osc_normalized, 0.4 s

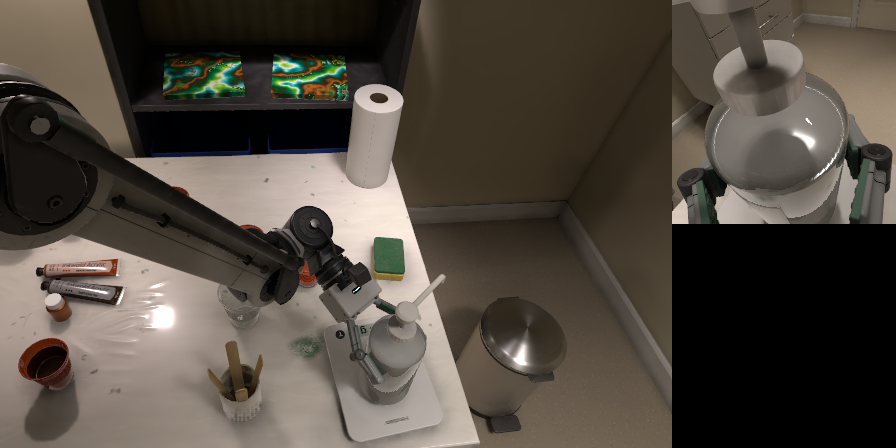R 295 -673 134, -73 -55 -42, -60 80 0, 89. Camera -32 -475 837, 65 -14 -74, -13 -99 7

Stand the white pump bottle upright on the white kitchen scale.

[-0.003, 0.003, -0.044, 0.000, 0.000, 0.000, -0.09]
